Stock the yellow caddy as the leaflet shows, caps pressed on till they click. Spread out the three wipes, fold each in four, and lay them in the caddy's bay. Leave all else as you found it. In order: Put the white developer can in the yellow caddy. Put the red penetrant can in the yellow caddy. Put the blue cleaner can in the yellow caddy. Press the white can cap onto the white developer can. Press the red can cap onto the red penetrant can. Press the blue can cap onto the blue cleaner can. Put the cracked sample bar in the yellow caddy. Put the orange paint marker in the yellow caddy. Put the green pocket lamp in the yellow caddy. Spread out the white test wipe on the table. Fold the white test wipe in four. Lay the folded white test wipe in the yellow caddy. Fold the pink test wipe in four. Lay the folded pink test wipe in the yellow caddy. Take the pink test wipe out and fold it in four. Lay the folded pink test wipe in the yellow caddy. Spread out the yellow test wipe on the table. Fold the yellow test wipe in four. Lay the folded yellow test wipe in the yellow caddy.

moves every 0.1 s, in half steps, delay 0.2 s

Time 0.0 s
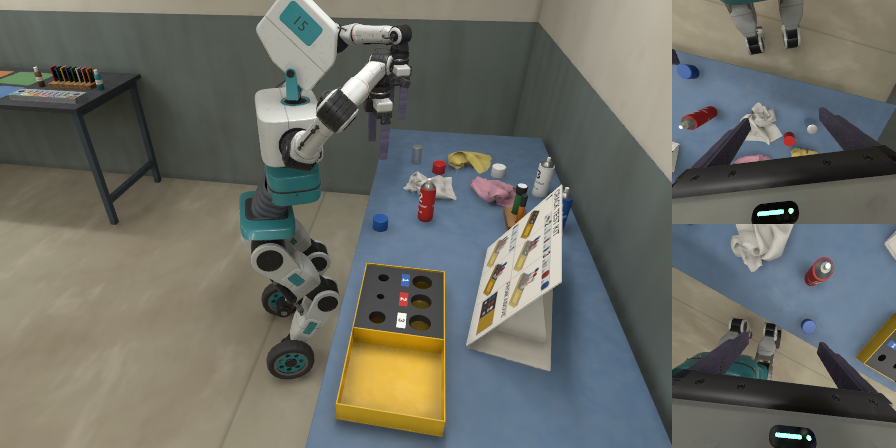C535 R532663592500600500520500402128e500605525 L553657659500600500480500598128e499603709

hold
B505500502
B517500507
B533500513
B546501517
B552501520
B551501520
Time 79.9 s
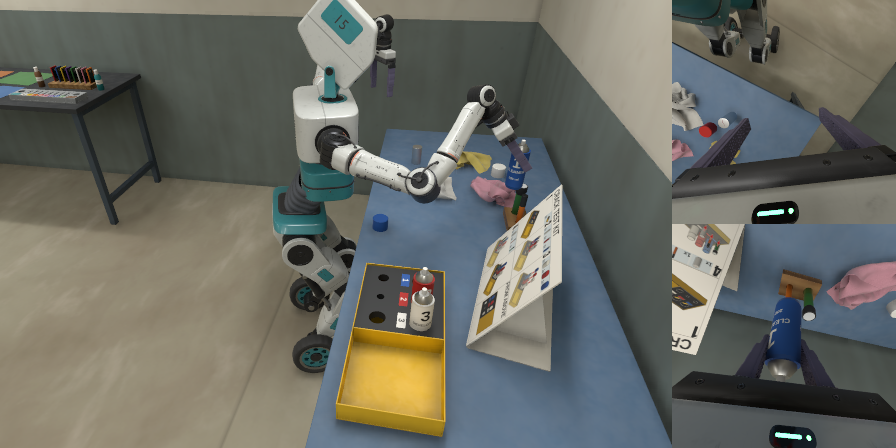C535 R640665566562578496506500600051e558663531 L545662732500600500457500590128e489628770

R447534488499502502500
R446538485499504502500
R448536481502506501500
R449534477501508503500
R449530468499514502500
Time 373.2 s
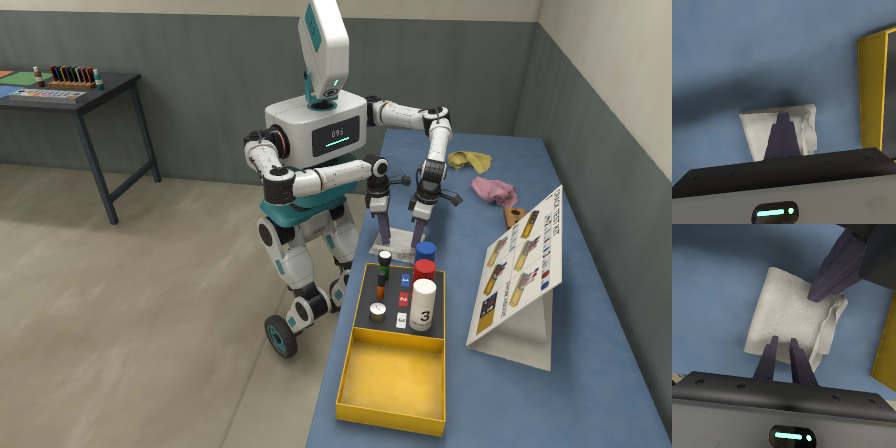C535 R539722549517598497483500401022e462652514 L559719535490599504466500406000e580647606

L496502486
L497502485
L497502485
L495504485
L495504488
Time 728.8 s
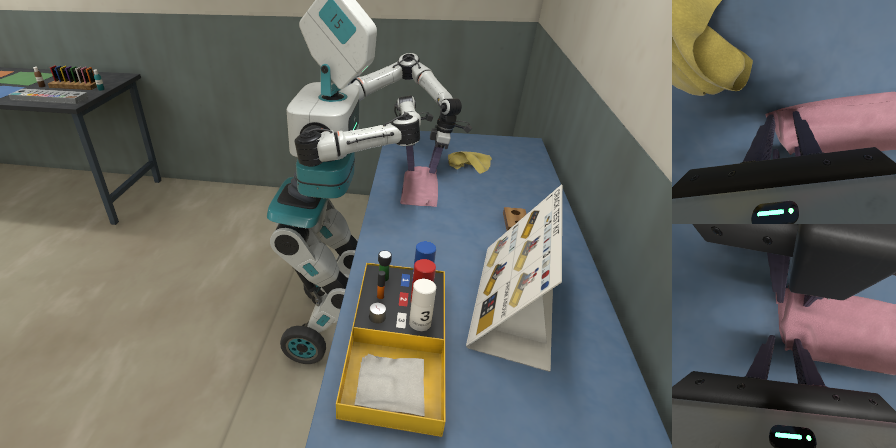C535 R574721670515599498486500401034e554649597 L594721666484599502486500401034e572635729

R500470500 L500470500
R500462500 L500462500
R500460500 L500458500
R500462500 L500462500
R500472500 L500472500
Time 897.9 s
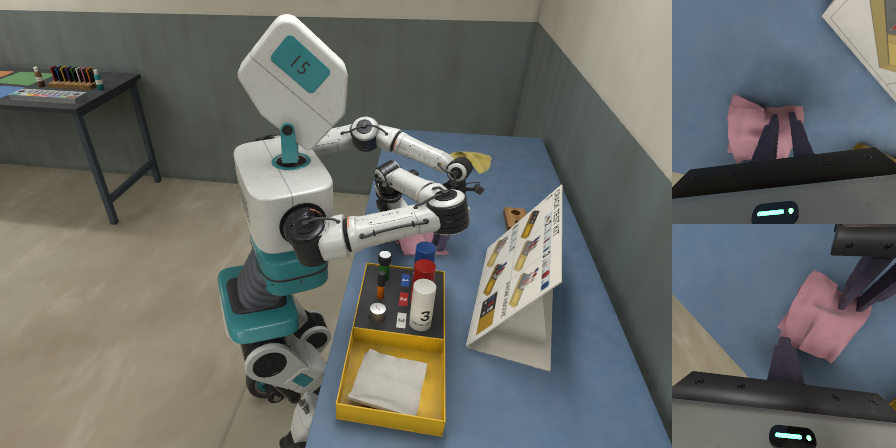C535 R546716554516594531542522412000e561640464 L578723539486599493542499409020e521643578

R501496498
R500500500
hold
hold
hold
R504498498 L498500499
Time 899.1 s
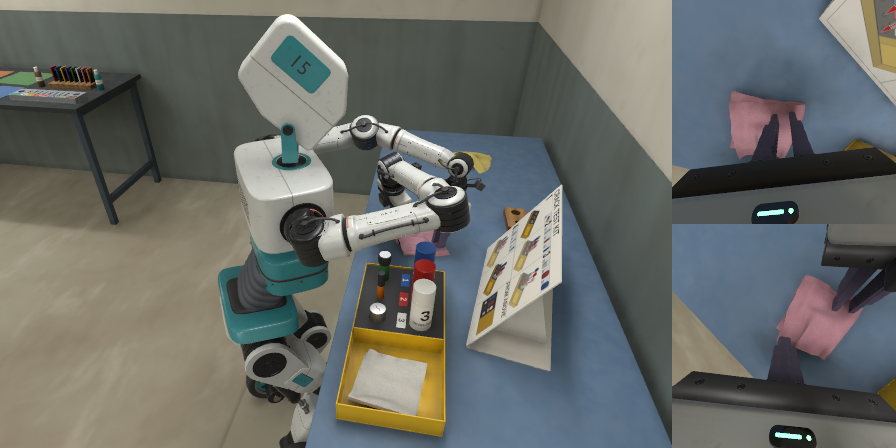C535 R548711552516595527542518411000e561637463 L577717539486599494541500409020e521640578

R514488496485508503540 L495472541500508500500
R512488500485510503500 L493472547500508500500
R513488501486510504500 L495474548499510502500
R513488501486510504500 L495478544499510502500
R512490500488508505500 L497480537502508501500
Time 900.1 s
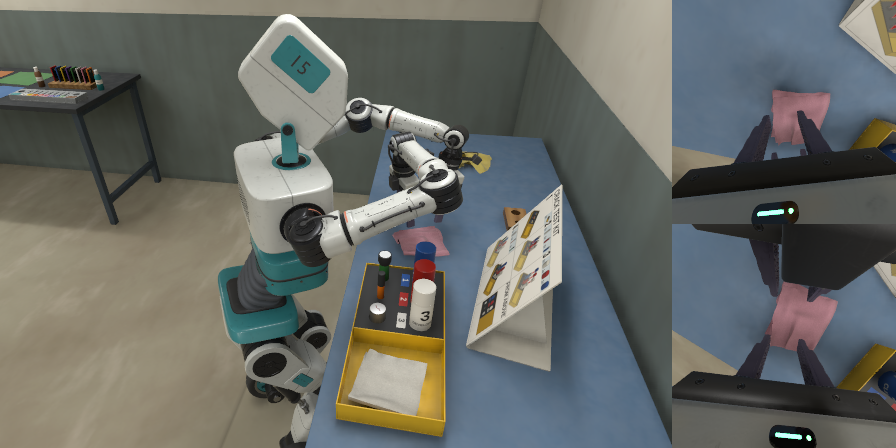C535 R554705551512599503528500404050e558633475 L575705557485599495528500404050e517633591

R499504502500502500484 L500504500500502500490
R495510504500504500500 L501510503501504498500
R489518507499508502500 L501516503501508498500
R482524511499512502500 L501520503502512497500
R480528511499514502500 L501526503500514496500
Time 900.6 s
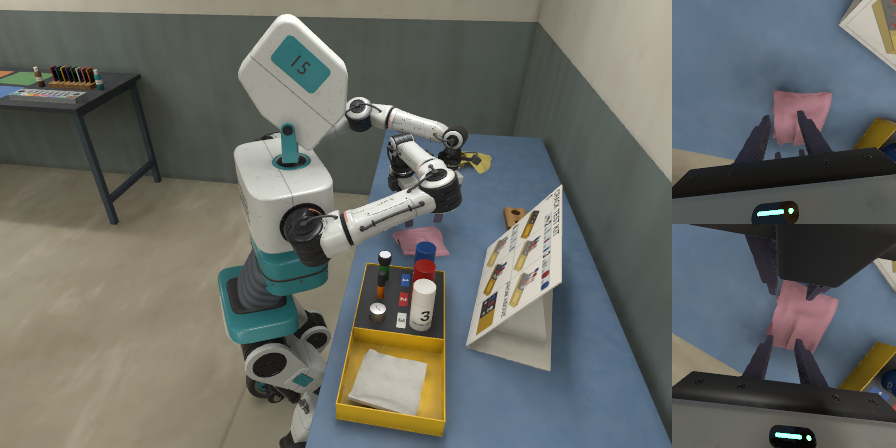C535 R552707552511599503525500403034e558634476 L575707558486599496525500403040e517633591

R480530511501512503500 L502526504500512496500
R485530510502510501500e498506515 L502526504500510496500
R490528506500508500500 L501524503502508497500
R495522504 L500522500
R499518502 L501518498
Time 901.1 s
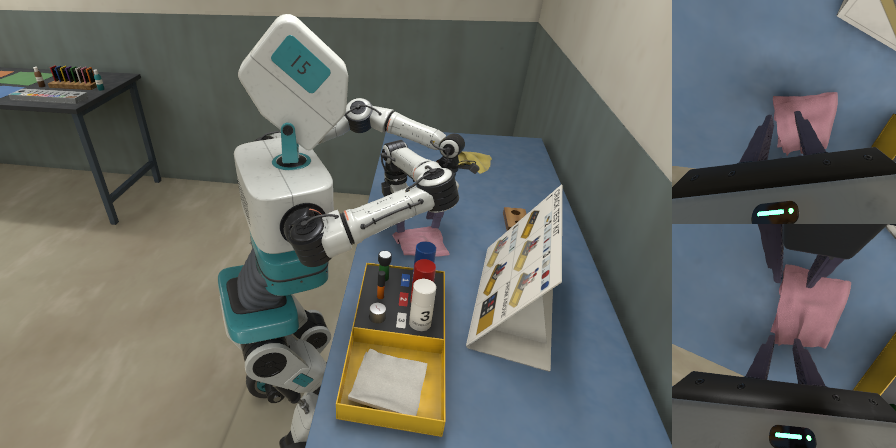C535 R548715555511599501515500401034e558636481 L576714559489599499515500401040e517635593

R500512500 L500512500
R497508501 L500506500
L500504500
R500500500
L500500500
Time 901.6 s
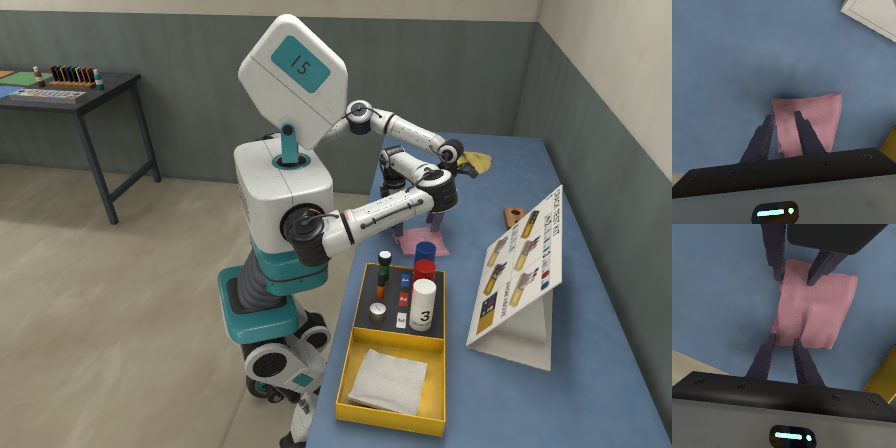C535 R547718555510599501514500401034e558637482 L576717559489599499514500401040e517636593

hold
R500500500
R500504500 L500502500
R500508500 L500506500
R502512501 L500512500
R502516501 L500514500
R503518499 L500516500
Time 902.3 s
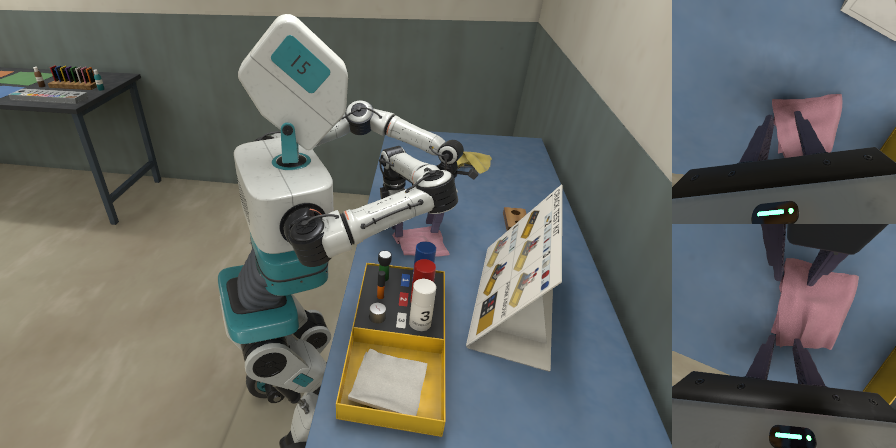C535 R548719555510599501514500401034e558638482 L576718559489599499514500401040e517637593

R503518499 L500516500
R502512501 L500512500
R500506500 L500506500
hold
hold
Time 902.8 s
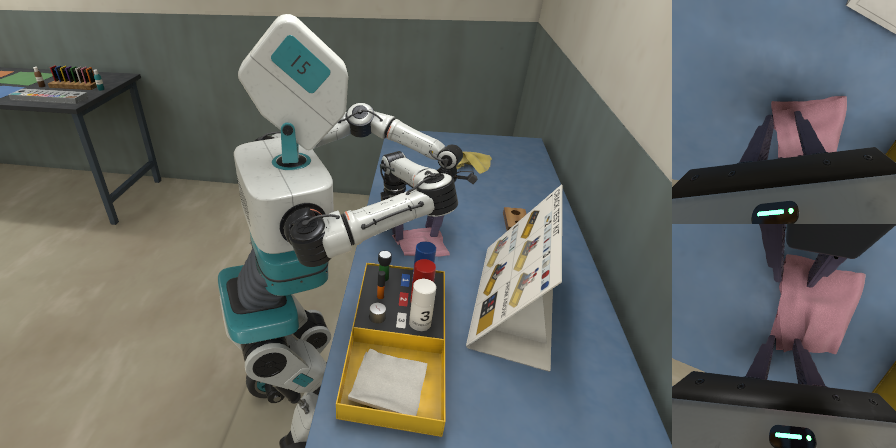C535 R548723555510599501514500401034e558640483 L576721559489599499514500401040e518638594

hold
R500502500500500500490 L500500500500500500490
R500502500500500500490
R500502500500500500490
hold
R500502500500500500490
hold
R500502500502500501490 L500502500498500499490
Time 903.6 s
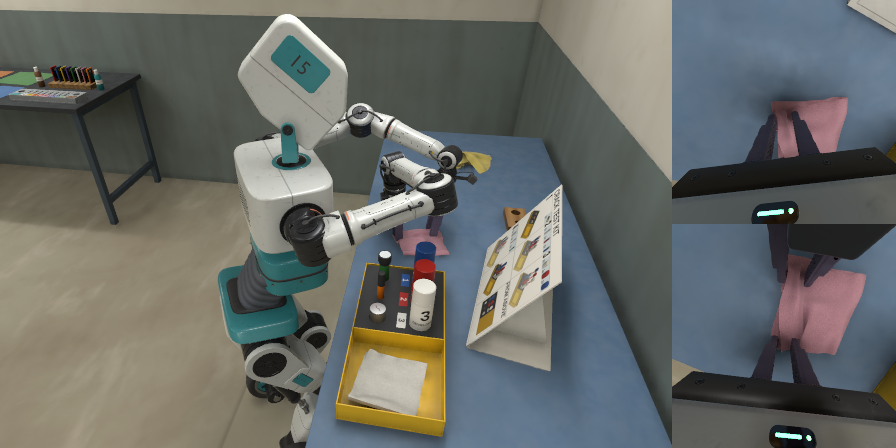C535 R548723555511599501514500401024e558640483 L576721558489599499514500401030e518638594

R500502500502500501490
R500504500500500500500
hold
R500502500500500500494 L502500501502500501490
hold
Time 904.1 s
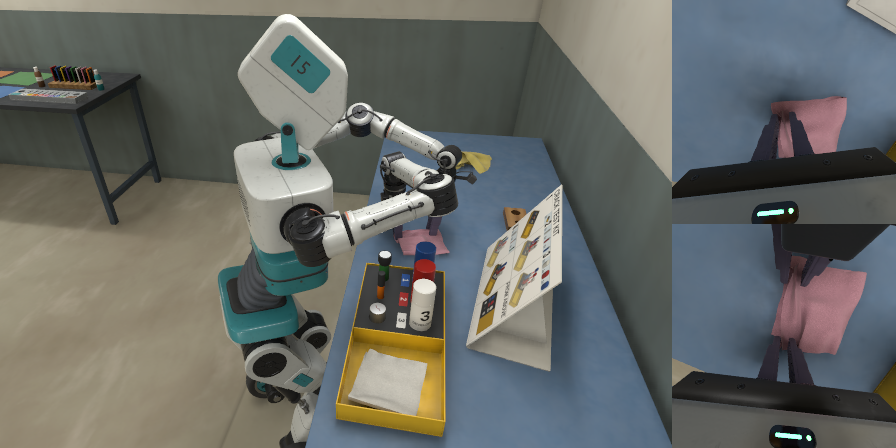C535 R548723555511599501514500401015e559640483 L576721558490599498514500401020e518638594

R502504501
hold
R500504500500500500495 L500504500500500500494
L500504500500500500494
hold
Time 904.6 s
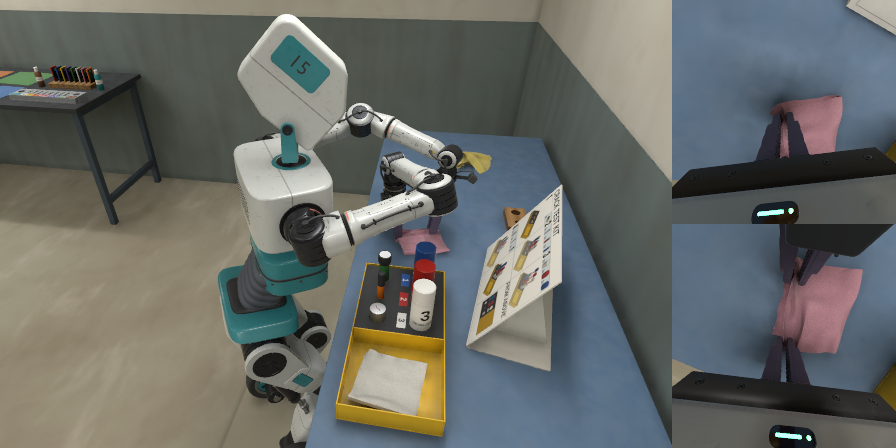C535 R548723555511599501514500401002e559640483 L576721558490599499514500401006e518638594

hold
hold
L500506500500500500490
hold
hold
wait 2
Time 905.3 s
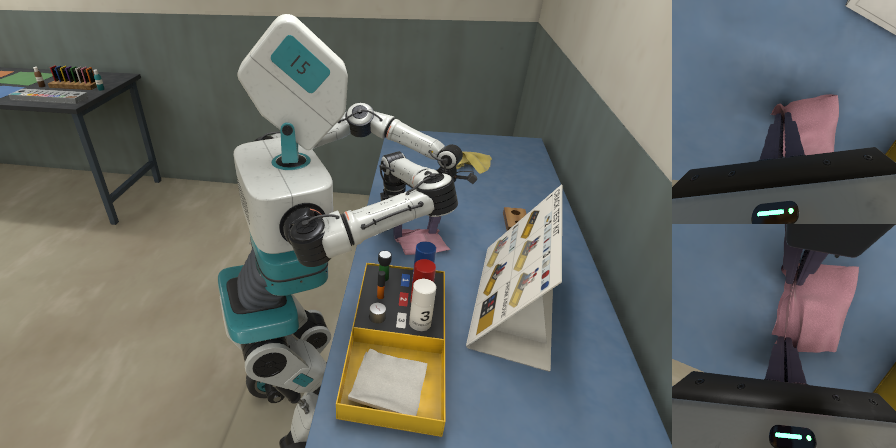C535 R548723555511599501514500401002e559640483 L576721558490599499514500401005e518638594

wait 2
R500500500 L500504500
R500498500 L500500500
R501494498 L500496500
R501488498 L501492498
R501484498 L502488497
R502482497 L502484497
R501480494 L501482494
R501476491 L501480491
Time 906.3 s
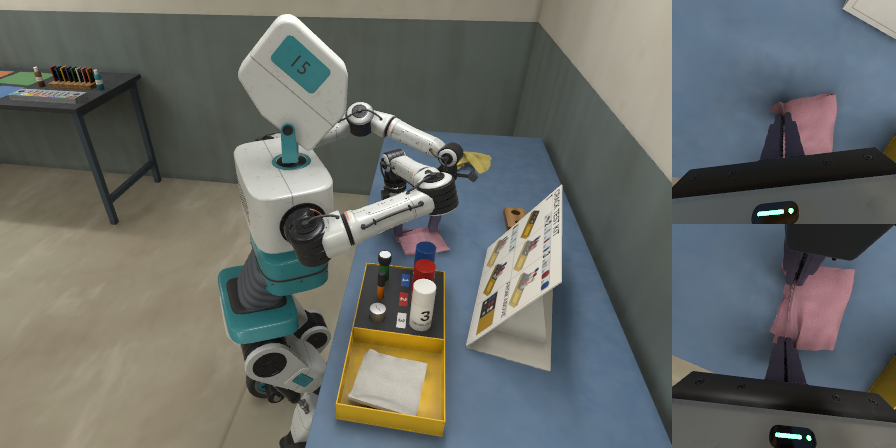C535 R548720554511599501514500401002e558638481 L576718558490599499514500401005e518637593

R501474491 L502476489
R502474489 L502476489
R501472487 L502476489
R501472487 L502476489
R502474489 L502476489
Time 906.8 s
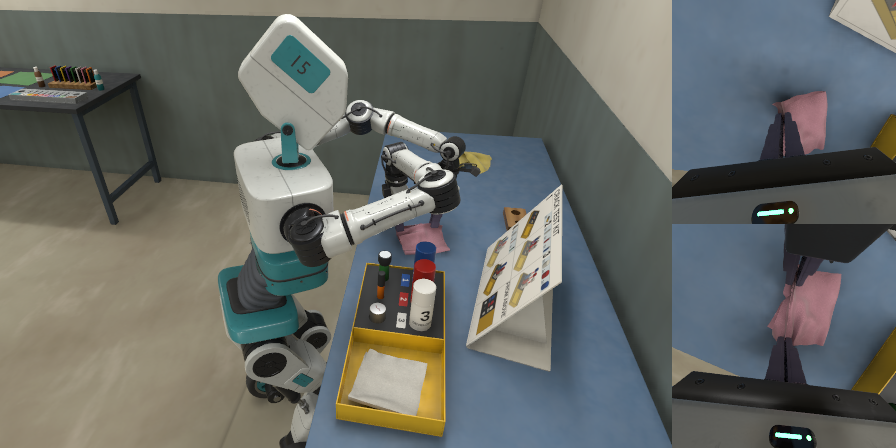C535 R549712551511599502514500401002e558635478 L576712555490599499514500401005e517635591

R501480491 L502480489
R501486494 L501488494
R499492497 L500494496
hold
R500500500
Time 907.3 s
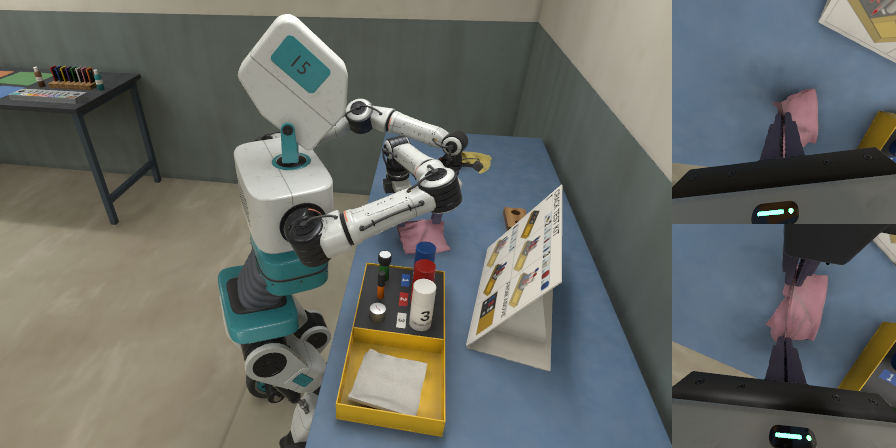C535 R549708549511599501514500401002e558633475 L577708553490599499514500401005e517633589

hold
hold
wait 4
R500502504 L500504504
R498506508 L499506509
R497512512 L497512512
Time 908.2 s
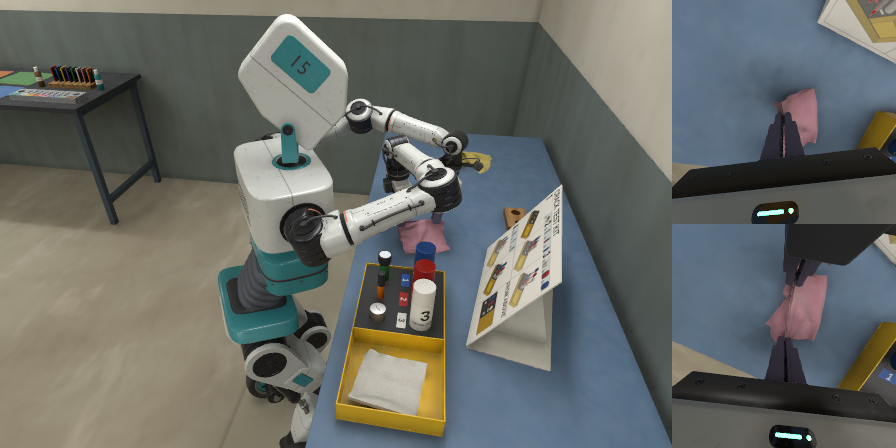C535 R549707549511599501514500401002e558633476 L577707553490599499514500401005e517633589

R497516517 L497516517
R497520521 L497518521
R498520524 L498520524
R497520521 L498520524
R497520521 L497518521
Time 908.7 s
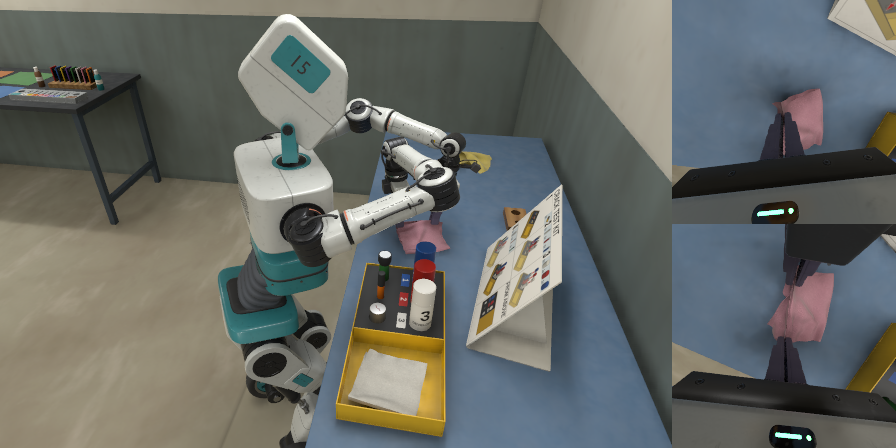C535 R548712554511599501514500401002e558635481 L576712557490599499514500401005e517634593

R497518521 L496516519e496498511
R498516520e495506520 L498516520
R498514520e494502518 L498516520
R496514519 L498516520
R496514519 L498514520
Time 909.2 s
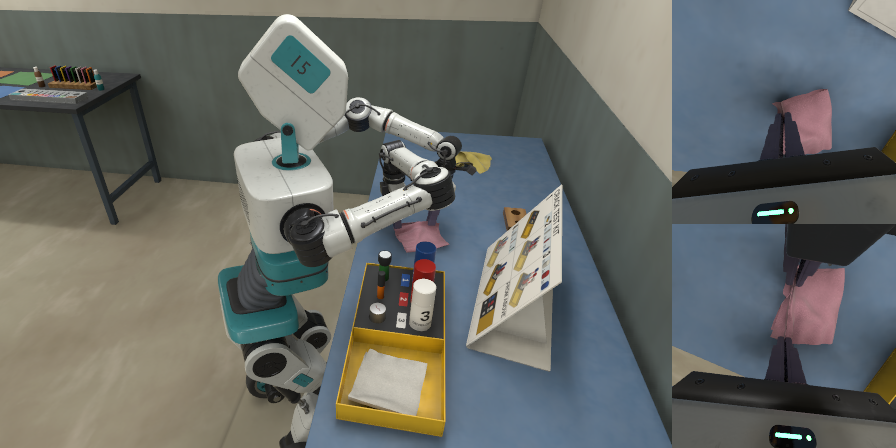C535 R548717560511599501514500401002e556637487 L575716563490599499514500401005e516635597

R498514520 L498512520
R498510520 L496510519
R497506517 L497506517
R498504515 L498504515
R497504512 L498504511
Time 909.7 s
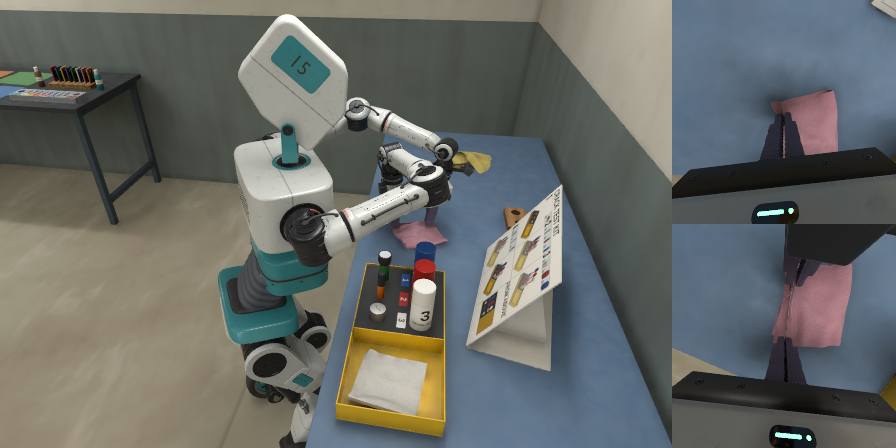C535 R547720565511599501514500401002e555640492 L574720568490599499514500401005e515636601

R499502509 L499502509
R500500504
L501500503
hold
hold
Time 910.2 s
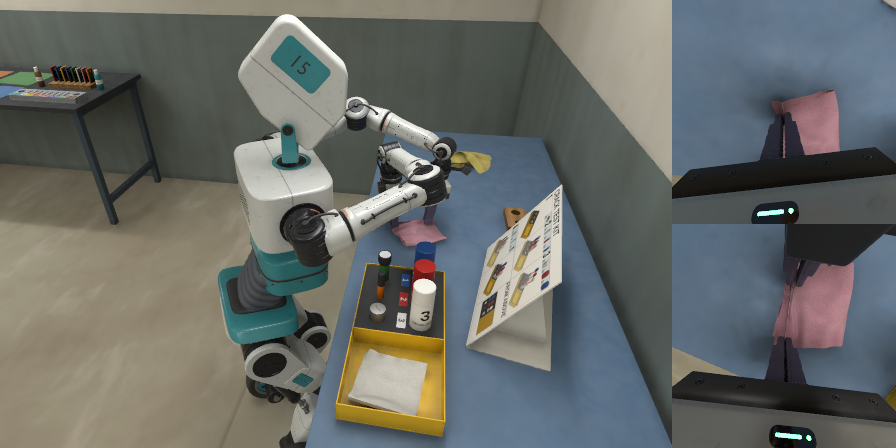C535 R546720567511599501514500401002e554640494 L574720571490599499514500401005e514636602

R500500500500500500510 L500500500500500500510
R500500500500500500508 L500500500500500500507
hold
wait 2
L500502500
R500502500
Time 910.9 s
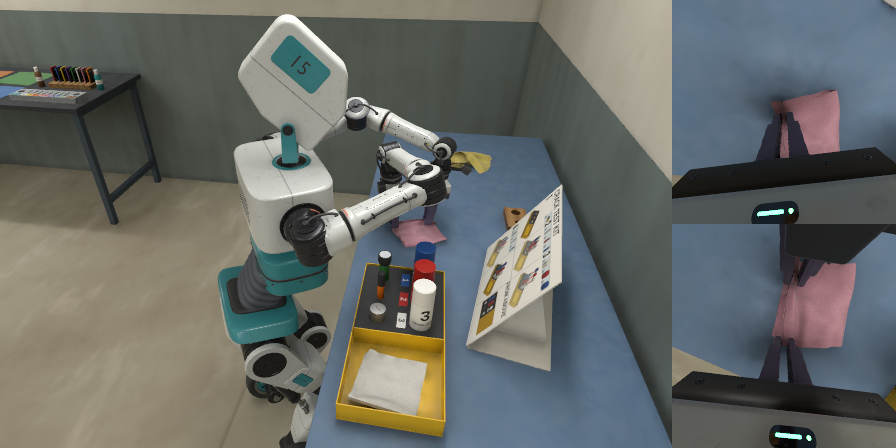C535 R546720567511599501514500401010e554640494 L574720571490599499514500401012e514636602

hold
hold
hold
L500502500
R500502500 L500504500
R500506500 L499506502
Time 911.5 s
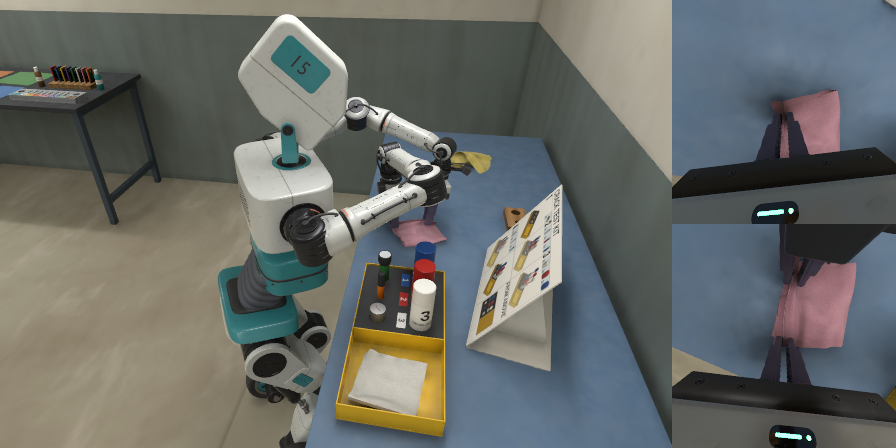C535 R546721567511599501514500401010e554640494 L574721571490599499514500401012e515637602

R499508502 L499506502
R499506502 L500506500
R500506500 L500508500
hold
R502504501 L499504502
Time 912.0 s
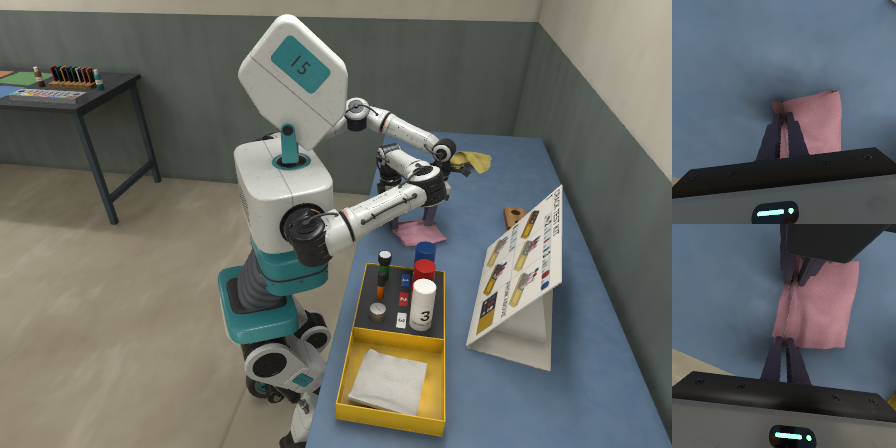C535 R546722567511599501514500401010e554641494 L574722571490599499514500401012e515637602

R502502501
hold
hold
R500500504500500500511 L500504504500500500508
R499500509500500500520 L499504509500500500517
R498500511 L497504512
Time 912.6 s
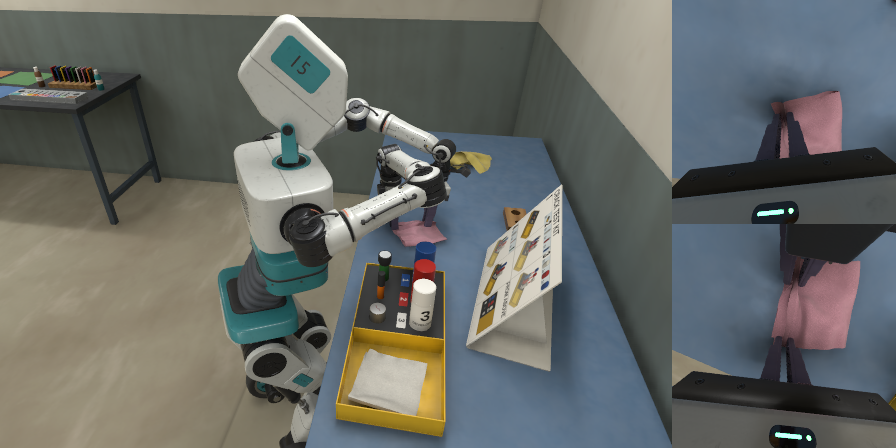C535 R546723568511599501514500401010e554641495 L574722571490599499514500401012e515637603

R498500511500500500529 L497502512500502500525
R498502511 L498500511
R498502511500500500523 L499500509500500500509
R499500509 L498500511
R498500508 L498500511
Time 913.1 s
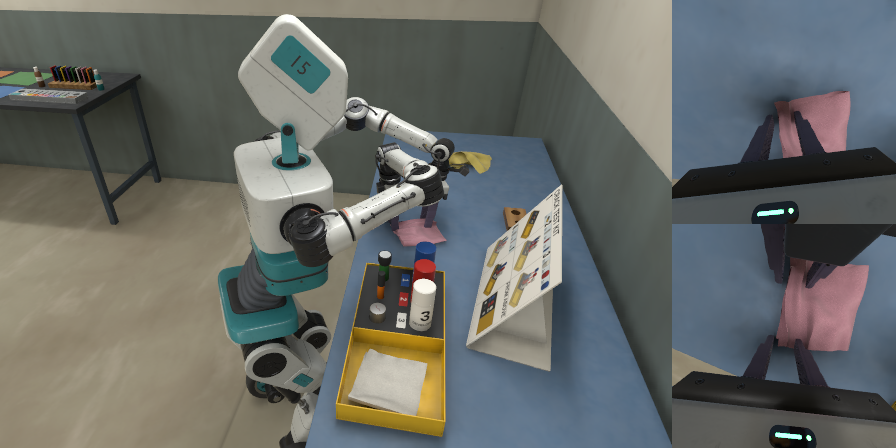C535 R546723571511599501514500401047e553642497 L574723574490599499514500401047e514637605

R499500506
hold
hold
R500496500 L500496500
R500490500 L500490500
R500482500 L500482500
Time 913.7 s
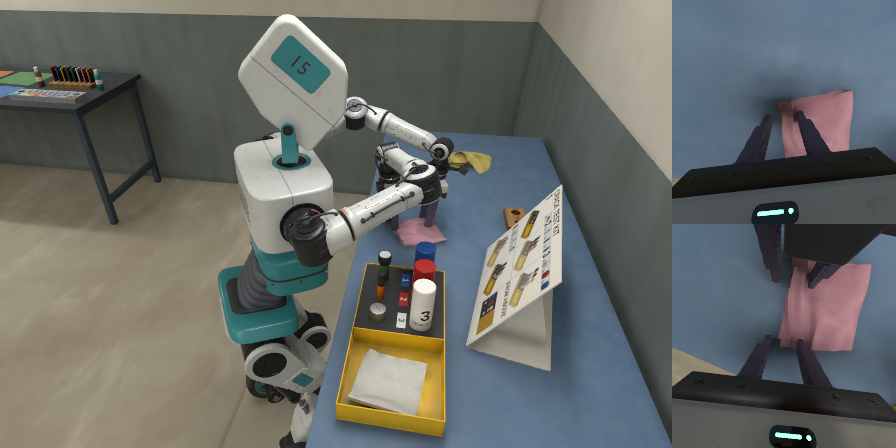C535 R546723572511599501514500401047e552642498 L573723576490599499514500401047e513637605

R500476500 L500476500
R501472498 L501470498
R503470495 L500470496
R506474485500498500500 L504476486499498502500
R513482473500496500500 L507482476499496502500
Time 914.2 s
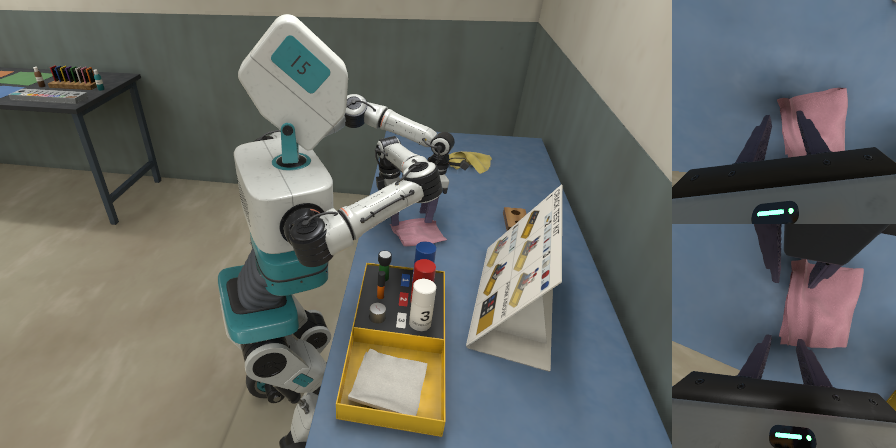C535 R546717572511599501514500401047e552639497 L573717576490599499514500401047e512634605

R518490462500494500500 L507488465501494503500
R520492454500494500500 L509492457501494503500
R522494450500494500500 L511496453501494503500
R523496449500492500500 L511496453498492503500
R524496447498492499500 L512496451498492503500
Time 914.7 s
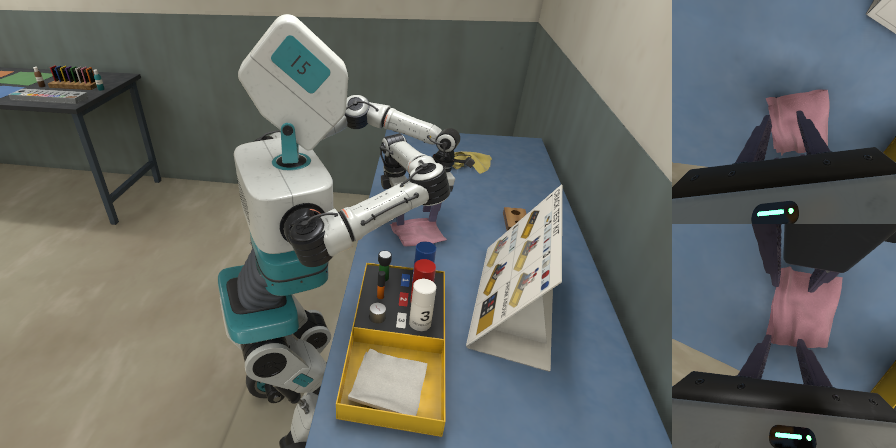C535 R550713562511599502519500402047e557637486 L575713567488599498518500402047e516635597

R524494447498494499500 L511496453499492502500
R521496452498494499500e507490453 L511496458499494502500
R516498461500494500500 L508496466499496502500
R510498476 L505498475499496502500
R505498487500498500500 L504500486
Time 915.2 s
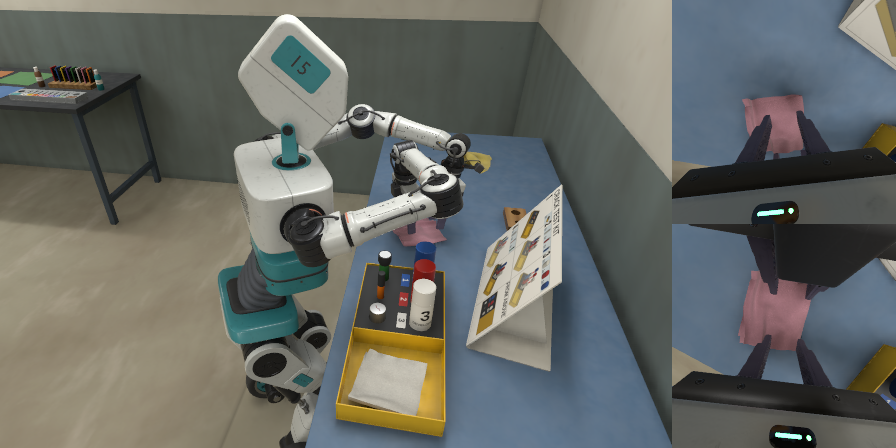C535 R556712549512599503526500403047e559635472 L579711554485599496525500403047e520638585

R503498495
R501500498498500499500
hold
hold
R500504500500502500497 L500504500503502499497
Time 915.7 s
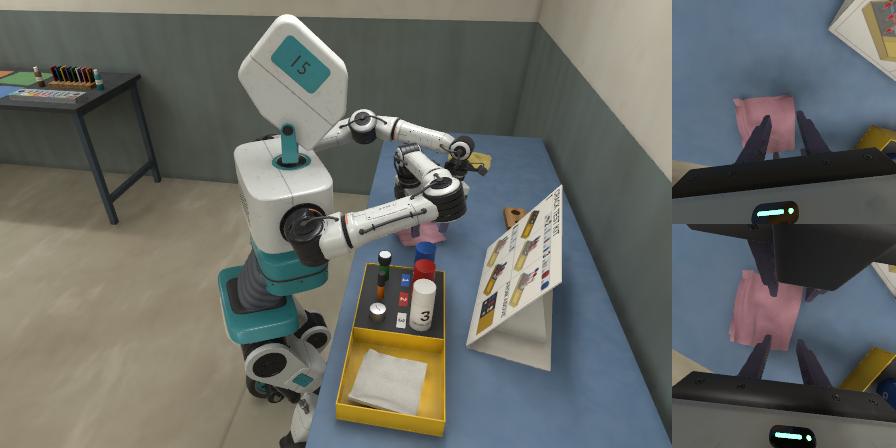C535 R557711546512599503527500404047e560635470 L579711552485599495526500404047e520639583

R502510501502504501500 L503508499503504499500
R501518503503506499500 L505516496502506501500
R501522503503508499500 L505522496502506501500
R502522501503508499500 L503524495503508499500
R502520501503506499500 L504522498501508498500
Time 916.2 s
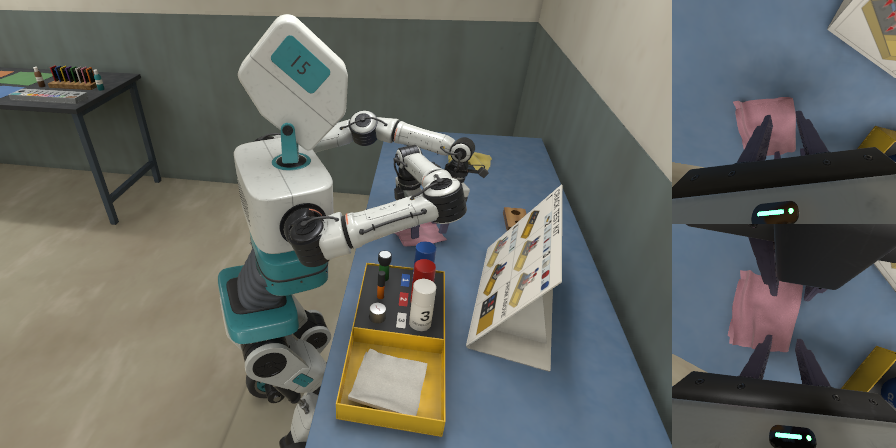C535 R558714546512599504523501403044e560637470 L580714551484599497523501403044e521642580

R500516500502504501500 L504516498501506498500
R500510500500504500500 L501510498
hold
hold
hold
